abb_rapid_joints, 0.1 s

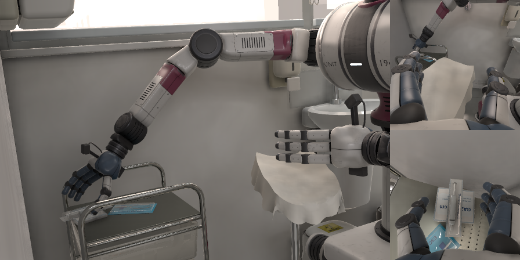R joints 119 22 13 57 52 -8 -7, 854 -361 733, 67 11 -73, 31 -94 15, 106, tips 0 -63 145, 23 61 147, 0 61 147, -23 61 147. L joints 120 63 42 128 39 -32 -69, 446 70 899, 9 -99 -7, -100 -8 -6, 126, tips 0 76 145, 23 -74 147, 0 -74 147, -23 -74 147. Torso joints 110. Camera 998 716 1092, -41 -90 -18, -90 42 -8
T_ROB_R: MoveAbsJ [118.9,22.4,13.3,57.2,51.9,-8.1,-6.8], vmax, fine, tool0;
T_ROB_R: g_MoveTo 106.1;
T_ROB_R: Set_thumb [0.0,-62.7,144.8];
T_ROB_R: Set_index [23.0,61.1,146.9];
T_ROB_R: Set_middle [0.0,61.1,146.9];
T_ROB_R: Set_ring [-23.0,61.0,146.7];
T_ROB_L: MoveAbsJ [120.3,62.7,41.6,128.5,38.7,-31.8,-69.3], vmax, fine, tool0;
T_ROB_L: g_MoveTo 126.1;
T_ROB_L: Set_thumb [0.0,75.7,144.9];
T_ROB_L: Set_index [23.0,-74.1,146.5];
T_ROB_L: Set_middle [0.0,-74.1,146.5];
T_ROB_L: Set_ring [-23.0,-74.1,146.5];
Set_torso [109.8];

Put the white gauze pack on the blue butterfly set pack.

T_ROB_R: MoveAbsJ [117.8,23.2,14.5,56.8,51.6,-7.8,-7.9], vmax, fine, tool0;
T_ROB_R: g_MoveTo 107.0;
T_ROB_R: Set_thumb [0.0,-63.5,145.4];
T_ROB_R: Set_index [23.0,61.5,146.8];
T_ROB_R: Set_middle [0.0,61.5,146.8];
T_ROB_R: Set_ring [-23.0,61.4,146.6];
